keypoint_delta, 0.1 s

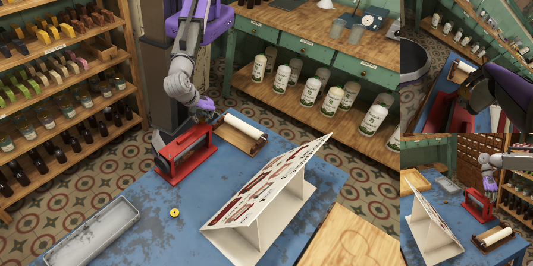R 18 707 755, -3 100 -3, 84 4 54, 21, tips 15 29 121, 24 65 123, 6 65 123, -8 29 64, -17 31 57. Base. Camera 852, 1 72 69, 100 -2 0

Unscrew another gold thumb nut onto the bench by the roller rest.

R500500499516500504484499497t502524491i498488497m500486494r500500499l501500501 B500500500
